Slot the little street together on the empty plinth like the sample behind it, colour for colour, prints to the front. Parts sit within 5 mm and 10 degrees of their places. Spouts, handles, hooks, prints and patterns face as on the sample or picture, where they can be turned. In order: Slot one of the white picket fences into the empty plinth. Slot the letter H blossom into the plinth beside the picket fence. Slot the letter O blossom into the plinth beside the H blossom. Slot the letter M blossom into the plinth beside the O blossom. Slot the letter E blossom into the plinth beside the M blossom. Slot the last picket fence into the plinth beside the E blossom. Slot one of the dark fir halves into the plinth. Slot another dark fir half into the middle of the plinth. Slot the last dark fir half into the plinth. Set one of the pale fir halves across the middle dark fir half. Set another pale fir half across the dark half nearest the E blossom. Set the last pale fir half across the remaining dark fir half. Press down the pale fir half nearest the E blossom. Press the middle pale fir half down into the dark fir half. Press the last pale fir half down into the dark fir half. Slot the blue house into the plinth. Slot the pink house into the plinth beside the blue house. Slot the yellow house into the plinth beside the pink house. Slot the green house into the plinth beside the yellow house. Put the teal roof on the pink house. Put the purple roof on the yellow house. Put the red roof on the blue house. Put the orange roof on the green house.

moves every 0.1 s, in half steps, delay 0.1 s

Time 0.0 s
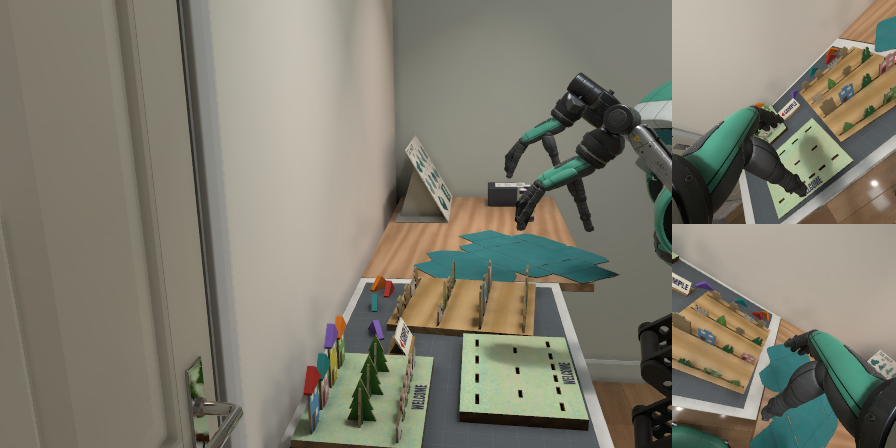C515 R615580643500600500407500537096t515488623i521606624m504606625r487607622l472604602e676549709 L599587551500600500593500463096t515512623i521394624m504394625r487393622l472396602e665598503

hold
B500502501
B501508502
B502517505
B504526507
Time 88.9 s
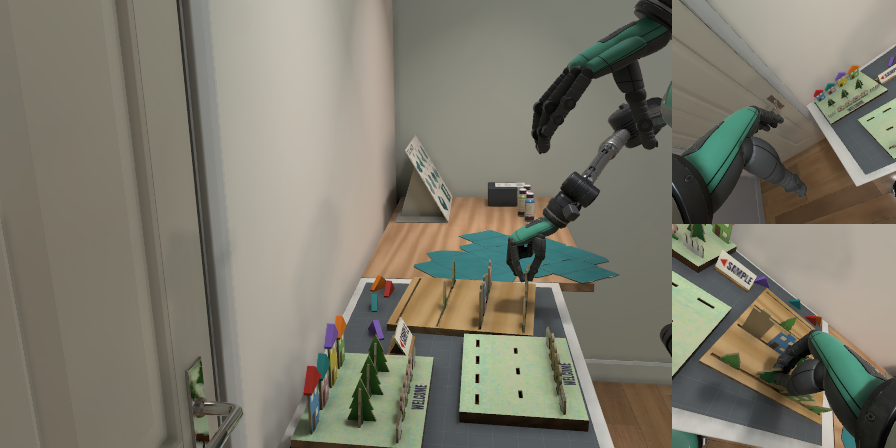C515 R599627601499600500405499530000t515538624i523552626m506553626r491540558l479540553e678554656 L574532442500600501598500481096t515512623i521394624m504394625r487393622l472396602e647543406

R476434419t502513495r499501499l500501499
R473450405500496500500
R468462399
R468476395502498502500m500493497r500502499l500501499e396536442
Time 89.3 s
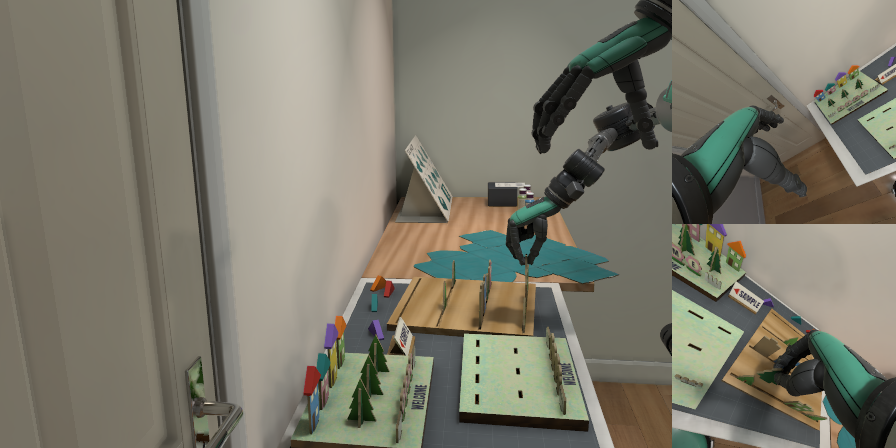C515 R595613586497600500404498528000t515539624i523552626m506553626r490542557l478541552e665556652 L574532442500600501598500481096t515512623i521394624m504394625r487393622l472396602e647543406

R467484391502498502500e398534432
R469496392502496502500e406532421
R467500391e417528416
R469508394500498502500e427526409
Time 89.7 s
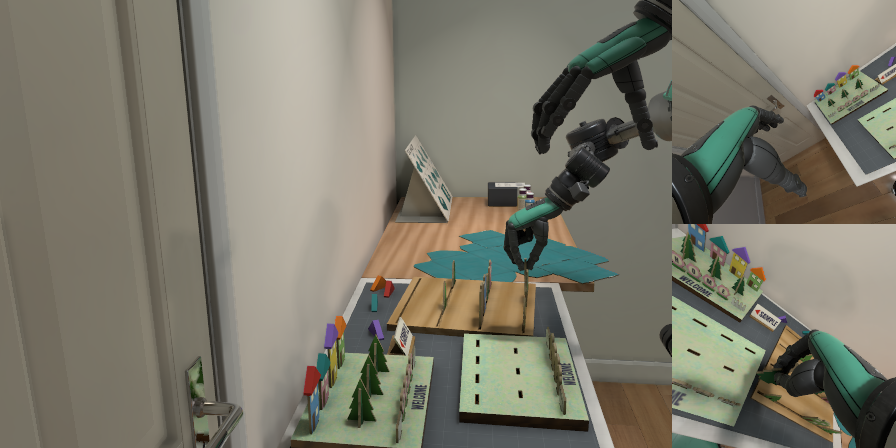C515 R588610565496600501404496526000t515538624i523552626m507552626r490543556l478542551e645564638 L574532442500600501598500481096t515512623i521394624m504394625r487393622l472396602e647543406

R469512394500498502500e435524407
R471520394500498502500e444522405
R469522394499496504500e453518402
R468528395e463516403
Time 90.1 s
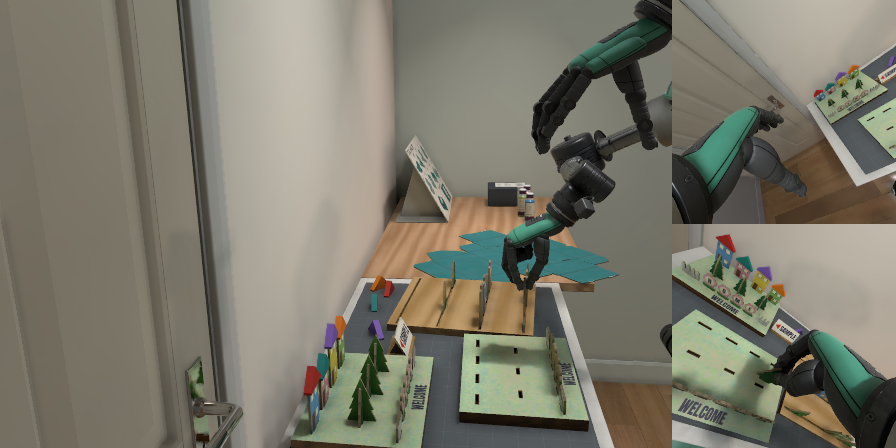C515 R582612543496600501403496525000t515538624i523552626m507552626r490543556l478542551e631568619 L574532442500600501598500481096t515512623i521394624m504394625r487393622l472396602e647544406

R470534400e473516403
R473540405500498502500e482516407
R477546414e489514414
R481550433499498504500
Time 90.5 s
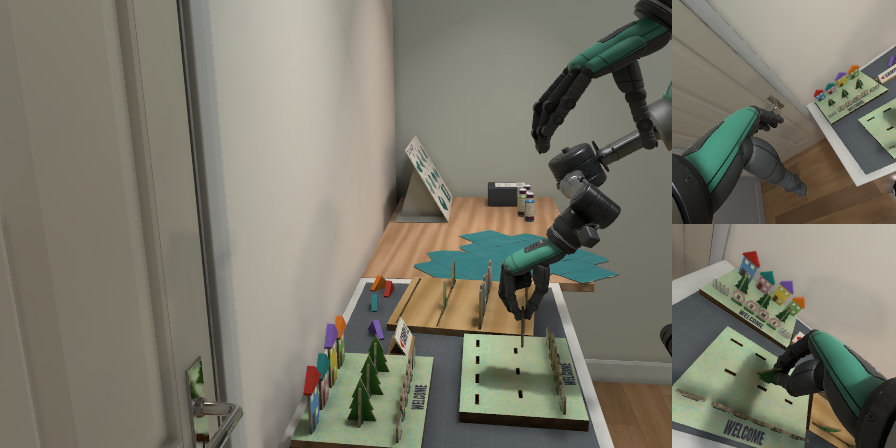C515 R576619522495600501403495523000t515538624i523552626m507552626r490543556l478542551e625571599 L574532442500600501598500481096t515512623i521394624m504394625r487393622l472396602e647543406

R485548452499498504500
R491542474
R497532487
R498518498
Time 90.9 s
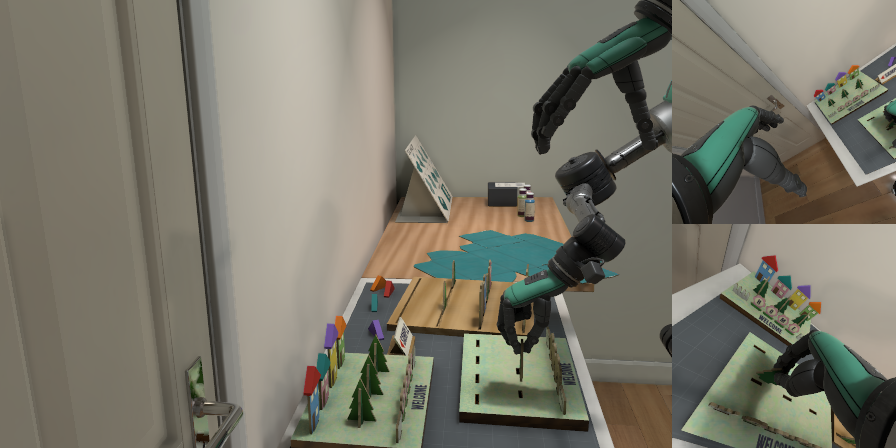C515 R573627511494600501403493522000t515538624i523552626m507552626r490543556l478542551e625574587 L574532442500600501598500481096t515512623i521394624m504394625r487393622l472396602e647543406

hold
hold
hold
R500508500500498498500
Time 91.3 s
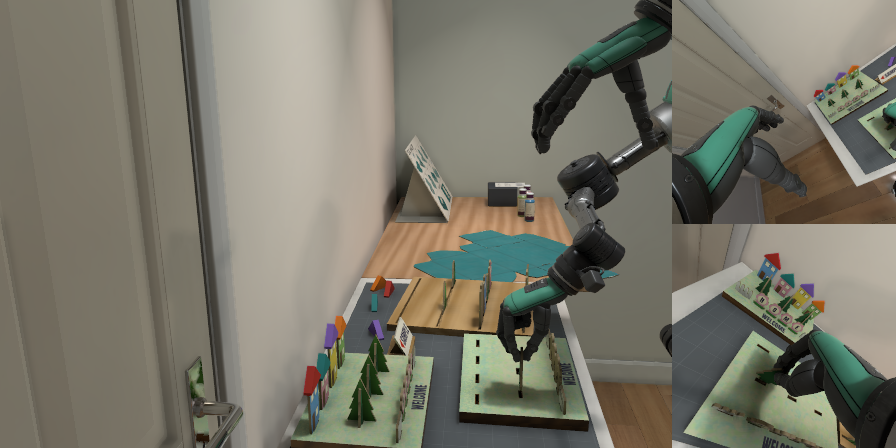C515 R572631510493600501403493522000t515538624i523552626m507552626r490543556l478542551e626575586 L574532442500600501598500481096t515512623i521394624m504394625r487393622l472396602e647543406

R500514500502496498500
R500516500502496498500
R500510498
R500510498
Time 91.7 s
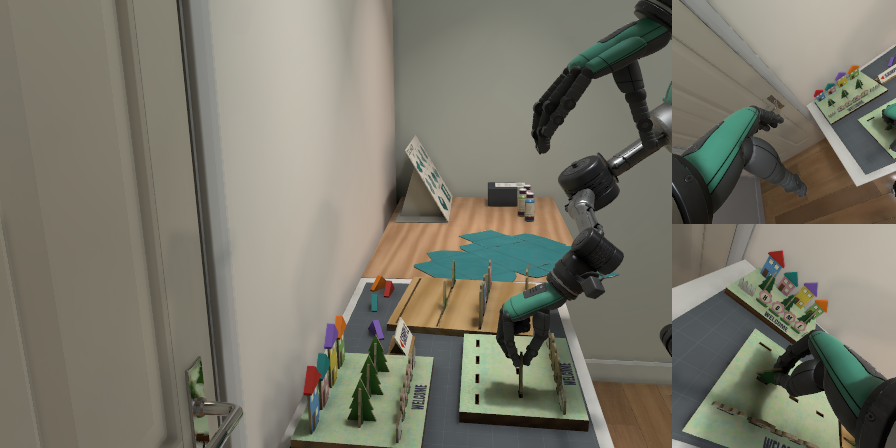C515 R572633510494600502402494520000t515538624i523552626m507552626r490543556l478542551e626576586 L574532442500600501598500481096t515512623i521394624m504394625r487393622l472396602e647543406

R500510500
R500510500t502513496i499493498m498493496
R500510500
hold
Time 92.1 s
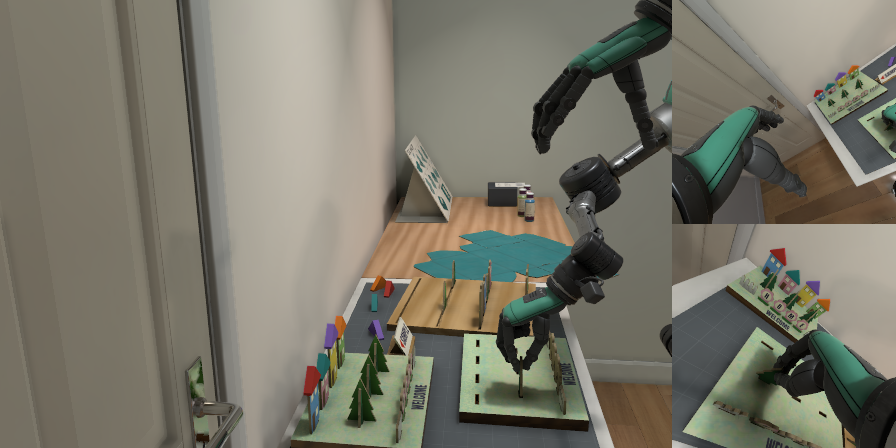C515 R572635510494600502402494520000t515538624i524552626m506552625r490543556l478542551e626576585 L574532442500600501598500481096t515512623i521394624m504394625r487393622l472396602e647543406

hold
hold
R500506500498498500500t502517494i498492497m500492496
R500510500t502518493
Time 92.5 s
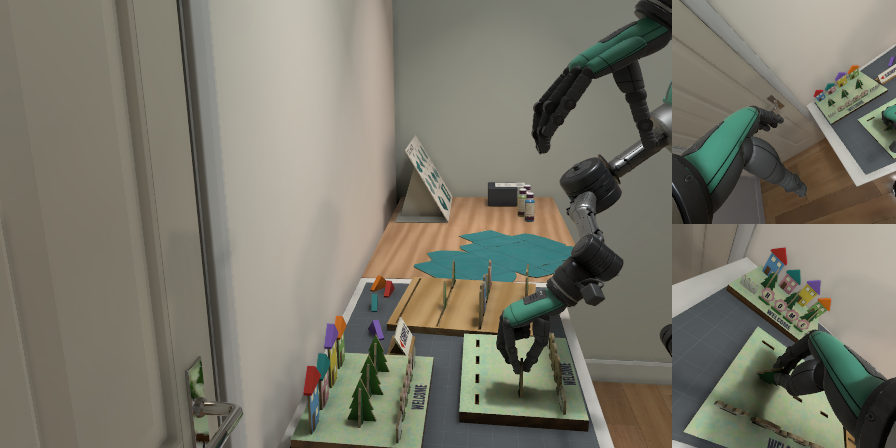C515 R572636510494600502402494520000t515538624i524552626m505552625r490543556l478542551e627577585 L574532442500600501598500481096t515512623i521394624m504394625r487393622l472396602e647543406

R502510500498498500500i497491496
R502510500
hold
hold
